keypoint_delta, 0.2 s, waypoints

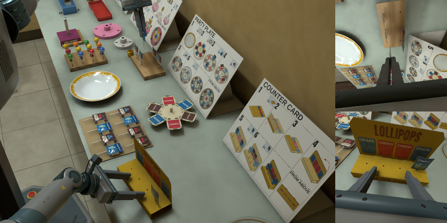R -124 1041 834, 68 60 43, 54 0 -84, 86. L -120 885 1588, 19 91 -37, 90 -1 43, 5. Base. Camera 1091, -1 65 76, 100 1 0

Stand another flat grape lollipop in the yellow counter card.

R500504500499501498499501498 L486474432496499496505499500 B500500500
